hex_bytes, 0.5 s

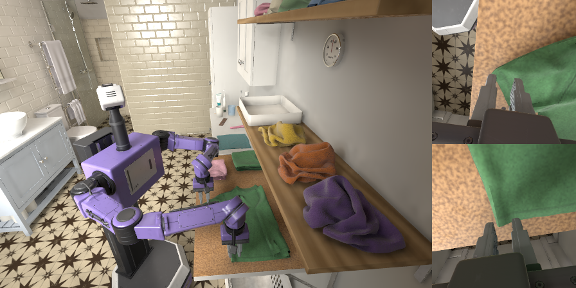R 43 737 531, 0 100 0, 100 0 6, 22. L -81 746 820, 0 100 0, 100 0 6, 22. Base. Camera 1647, -2 47 88, 100 3 0

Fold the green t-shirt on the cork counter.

84C84292182A7FF81BC348248088DA800800800C56800800800
